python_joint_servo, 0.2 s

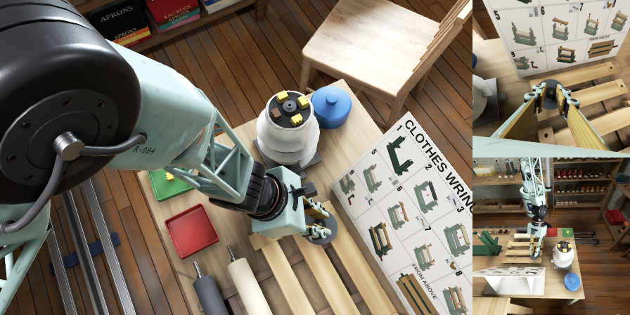R joints -16 48 120 -122 22 -21, 811 118 80, 46 -20 -87, -39 -92 0, 28. Torso joints 152. Camera 599 -61 1034, 10 40 -91, 90 -42 -8
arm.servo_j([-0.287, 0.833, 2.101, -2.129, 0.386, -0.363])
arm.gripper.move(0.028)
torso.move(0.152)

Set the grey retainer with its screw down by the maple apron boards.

arm.servo_j([-0.285, 0.856, 2.097, -2.177, 0.394, -0.315])
arm.gripper.move(0.000)
